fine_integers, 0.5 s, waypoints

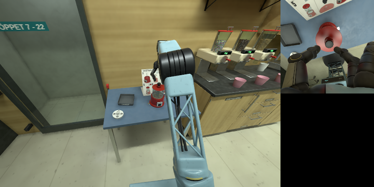R 824 -51 277, 0 0 -100, -33 -95 0, 43, tips 0 -34 176, 30 122 159, 0 32 178, -30 122 160. Base. Head -6 35. Camera 28 195 703, 81 -8 -58, -10 -100 0
82414,-5066,27710,30953,-5175,-15,4282,0,-3431,17592,3034,12241,15908,0,3181,17775,-3034,12183,15956,0,0,0,-963,6188

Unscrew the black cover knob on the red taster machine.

82626,-6026,24291,30258,-8352,-41,4290,0,-3493,17610,3034,12540,15616,0,3144,17802,-3034,12536,15604,-7,0,1,-965,6190
